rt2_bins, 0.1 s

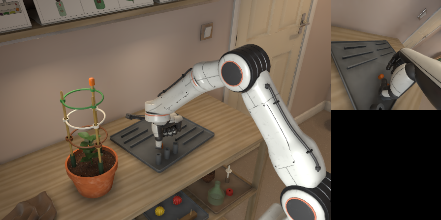R 714 -129 42, 4 -7 -100, 52 -85 8, 21, tips 24 37 155, 24 97 156, 9 62 105, -14 57 94, -31 56 84. Camera -91 653 887, 61 -60 -52, -70 -71 1

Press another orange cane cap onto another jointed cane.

0 127 128 124 128 128 128 226 128 128 128 128 128 128 128 128 128 128 128 128 128 128 128
